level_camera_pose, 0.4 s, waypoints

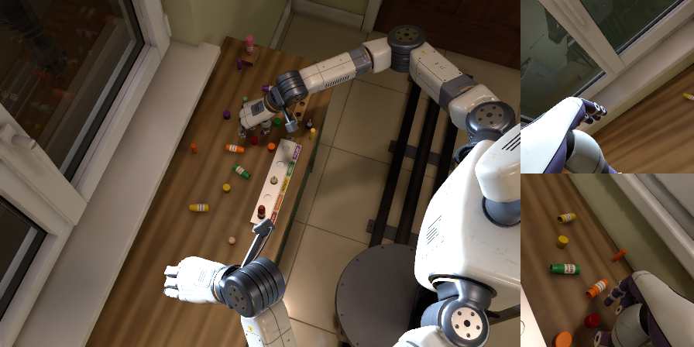R -10 1331 713, 0 100 0, -98 0 -18, 22, tips 15 21 124, 15 73 126, 7 43 74, -10 41 66, -21 39 59. L -97 972 204, 0 100 0, 94 0 -33, 96, tips 15 12 123, 21 -106 124, 4 -106 125, -13 -107 122, -28 -104 102. Base. Camera 2144, 1 92 40, 100 -1 0
R497833428500600500402500482022t500500500i500500500m500500500r500500500l500500500 L476743301500600500594500467096t500500500i500500500m500500500r500500500l500500500 B500500500

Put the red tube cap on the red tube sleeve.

R497839428500600500402500483021t500502500i500497500l500500499 B500501500
